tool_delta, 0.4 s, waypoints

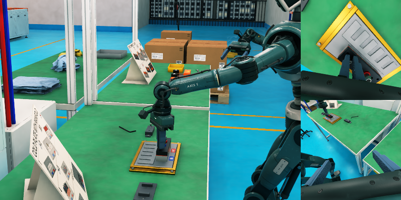R 459 356 2249, -56 57 -60, -73 0 69, 110. L 48 554 1423, 0 100 0, -38 0 92, 8. Base. Camera 626, 0 26 97, 100 -2 0

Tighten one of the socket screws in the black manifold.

R500500500 L499498500500500476515 B500500500
